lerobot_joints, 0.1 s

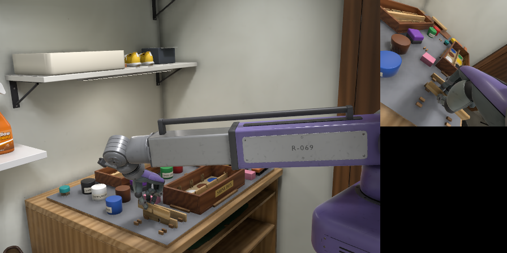R joints -35 85 182 -34 -99 111, 631 272 75, 0 0 -100, 22 -98 0, 1, tips 16 40 121, 23 57 122, 6 56 123, -8 28 67, -17 31 57. Torso joints 694. Base. Camera -205 810 535, 74 -63 -22, -66 -75 -3
{"j1.pos": -34.7, "j2.pos": 85.0, "j3.pos": 181.9, "j4.pos": -34.3, "j5.pos": -98.9, "j6.pos": 110.7, "grip.pos": 1, "thumb_x.pos": 15.8, "thumb_y.pos": 40.4, "thumb_z.pos": 120.9, "index_x.pos": 23.4, "index_y.pos": 57.5, "index_z.pos": 121.8, "middle_x.pos": 5.7, "middle_y.pos": 55.6, "middle_z.pos": 122.6, "ring_x.pos": -8.2, "ring_y.pos": 28.3, "ring_z.pos": 66.8, "little_x.pos": -16.7, "little_y.pos": 31.0, "little_z.pos": 57.5, "t1.pos": 693.9, "forward.pos": 0.0, "left.pos": 0.0, "turn_left.pos": 0.0}

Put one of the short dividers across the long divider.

{"j1.pos": -30.8, "j2.pos": 87.0, "j3.pos": 163.7, "j4.pos": -35.1, "j5.pos": -98.5, "j6.pos": 106.3, "grip.pos": 0, "thumb_x.pos": 16.5, "thumb_y.pos": 55.6, "thumb_z.pos": 114.7, "index_x.pos": 22.3, "index_y.pos": 51.1, "index_z.pos": 120.0, "middle_x.pos": 5.2, "middle_y.pos": 46.0, "middle_z.pos": 118.0, "ring_x.pos": -8.2, "ring_y.pos": 28.7, "ring_z.pos": 64.7, "little_x.pos": -16.5, "little_y.pos": 31.1, "little_z.pos": 57.7, "t1.pos": 693.8, "forward.pos": 0.2, "left.pos": 0.2, "turn_left.pos": 0.0}
